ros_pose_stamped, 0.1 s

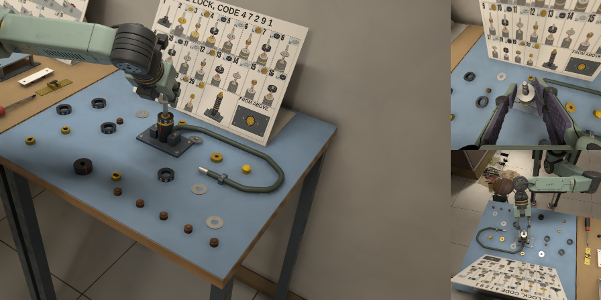R 792 -99 139, 64 21 -74, 28 -96 -3, 33. Base. Camera 80 -643 679, 70 37 -61, 52 -85 8
pose: {position: {x: 0.7925, y: -0.0986, z: 0.1390}, orientation: {x: -0.924, y: -0.128, z: -0.353, w: 0.065}}
gripper: {position: 0.0331}
base: {forward: 0.0000, left: 0.0000, turn_left: 0.000}

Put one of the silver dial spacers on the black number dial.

pose: {position: {x: 0.7923, y: -0.0990, z: 0.1138}, orientation: {x: -0.925, y: -0.128, z: -0.353, w: 0.064}}
gripper: {position: 0.0306}
base: {forward: 0.0001, left: 0.0002, turn_left: 0.000}
